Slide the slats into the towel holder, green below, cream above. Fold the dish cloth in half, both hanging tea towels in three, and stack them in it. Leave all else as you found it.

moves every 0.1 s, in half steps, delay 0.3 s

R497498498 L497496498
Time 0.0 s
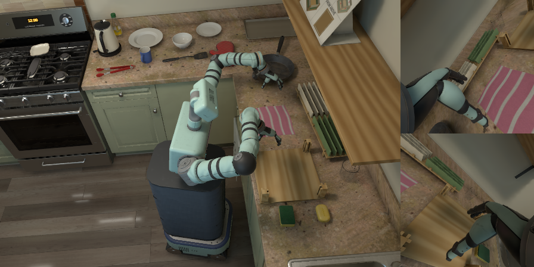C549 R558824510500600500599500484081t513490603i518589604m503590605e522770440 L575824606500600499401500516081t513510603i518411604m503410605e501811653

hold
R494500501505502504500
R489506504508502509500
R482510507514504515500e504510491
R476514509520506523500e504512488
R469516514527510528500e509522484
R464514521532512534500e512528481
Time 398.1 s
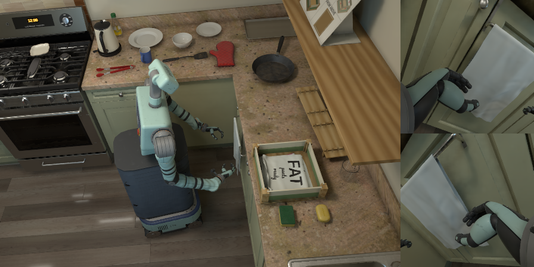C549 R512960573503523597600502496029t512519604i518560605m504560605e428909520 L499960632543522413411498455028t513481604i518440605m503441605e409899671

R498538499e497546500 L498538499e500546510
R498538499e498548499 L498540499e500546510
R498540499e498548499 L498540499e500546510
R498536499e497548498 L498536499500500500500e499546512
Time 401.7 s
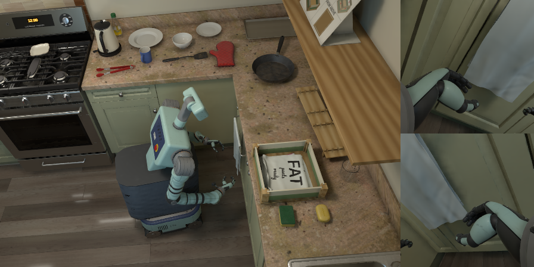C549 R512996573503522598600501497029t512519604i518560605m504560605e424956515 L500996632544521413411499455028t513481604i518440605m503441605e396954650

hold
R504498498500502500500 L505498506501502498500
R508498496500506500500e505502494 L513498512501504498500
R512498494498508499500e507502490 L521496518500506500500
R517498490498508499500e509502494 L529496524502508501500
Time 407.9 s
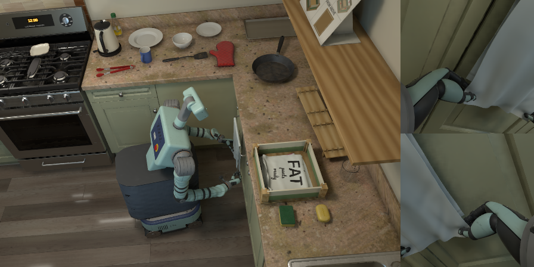C549 R529996581518522596598500481000t513532605i518544605m503540606e436959519 L525996633530522407405500470000t513466605i518454606m503458606e424957658

Rt501517493i499489496m501493496 Lt502472488i497518492m501511494
Rt502528488i497482492m501490494 Lt502469487i497520491m501511494
Rt503530487i497481491m501490494
hold
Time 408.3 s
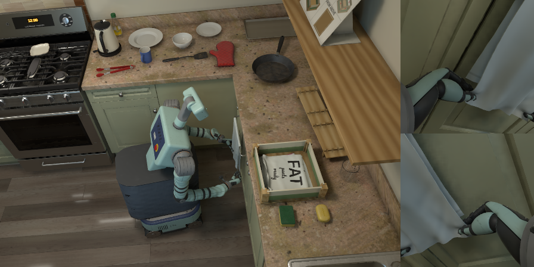C549 R529996581518522596598500481000t513533606i518543606m503540607e436959519 L525996633530522407405500470000t513466606i519456606m503460606e424957658

Lt502470486
hold
hold
hold
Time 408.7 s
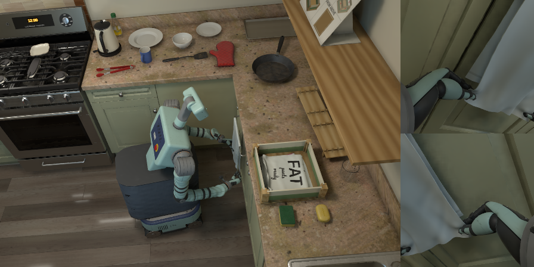C549 R529996581518522596598500481000t513534606i518541605m504539606e436959519 L525996633530522407405500470000t513465606i518455606m504462606e424957658

hold
hold
R494494498 L494494498
R487490498 L487492498
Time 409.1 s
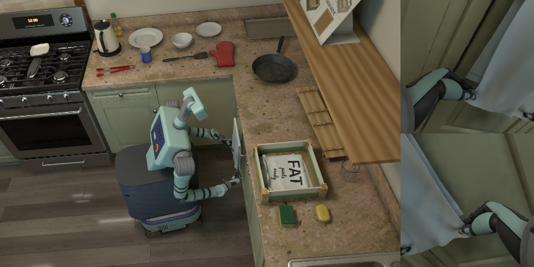C549 R529996581518522596598500481000t513534606i518541605m504539606e436959519 L525996633530522407405500470000t514465606i518455606m504462606e424957658

R480488497 L481488498
R475486496498502499500 L475484496502500501500
R468480496497502500500e479494472 L471480496
R465476496497500500500e483492452 L465476496503500500500e462496501
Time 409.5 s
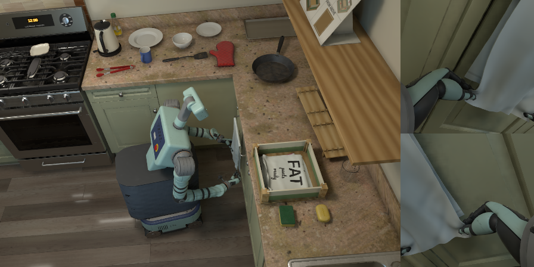C549 R527995581518522596598500481000t513534606i518541605m504539606e434958518 L523996633530522407405500470000t513465606i518455606m504462606e423957658

R468472493497498500500 L468470496504500501500e462494504
R470466493494498501500 L472466494504500501500
R474462495494500501500 L475464494506500502500
R476462495496500499500 L476462495506502502500
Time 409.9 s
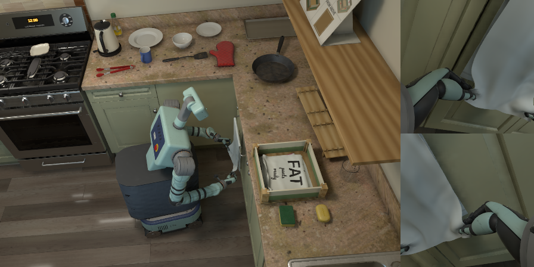C549 R520991580519525595598500480000t513534606i518541605m504539606e429957512 L516991632530525408405500469000t513465606i518455606m504462606e415956659

R479466494496500499500 L479466494504502501500
R482470497496498502500 L482472497503500500500
R487478498497498500500 L487478498502500501500
R491484498 L492482497502500501500
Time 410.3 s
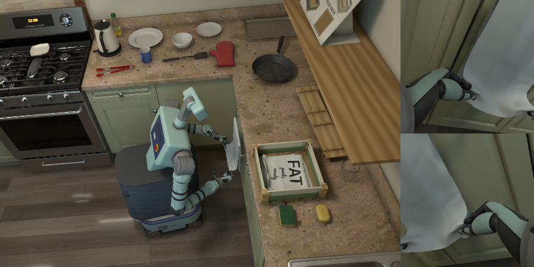C549 R514984579519529594598499480000t513534606i518541605m504539606e433953494 L511984631529529409405500470000t513465606i518455606m504462606e407953663

R496490499500500500500 L496488499
hold
hold
hold
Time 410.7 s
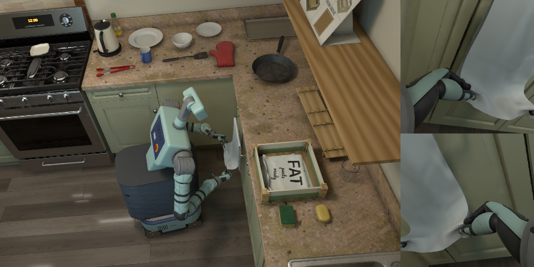C549 R512980578519531593598500480000t513534606i518541605m504539606e439950485 L509980630529531410405499469000t513465606i518455606m504462606e403951666

R498496499
R498492499 L498492499
R500484500e519486492 L500484500e504488501
R500478500e520476493 L500478500501500498500e506478502
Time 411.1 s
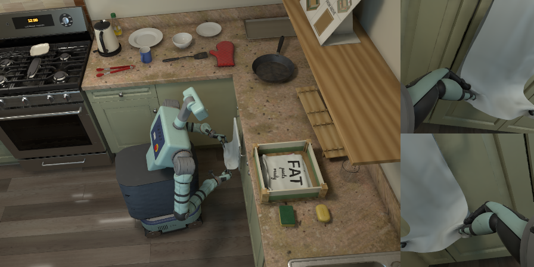C549 R512980578519531593598500481000t513534606i518541605m504539606e440950484 L509980630529531410405500469000t513465606i518455606m504462606e403951666

R500472500e514470498 L498472499e506470502
R498468499498500499500e511464498 L498468499e506464502
R500462500e510456500 L500460500e507456500
R500456500e509450502 L500456500e507450500
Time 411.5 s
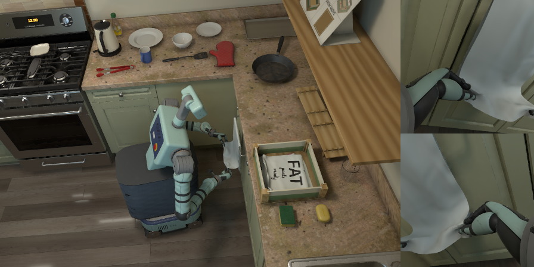C549 R512977578519531593598500481000t513534606i518541605m504539606e442947483 L509977630529531410405500469000t513465606i518455606m504462606e403949666

R498450499e510448500 L500450500e506448502
R498446499500500500500e514446495 L498446499500500500500e505446506
R500450500e511448498 L497448500e504446508
R500456500e505450504 L499456502e506450502
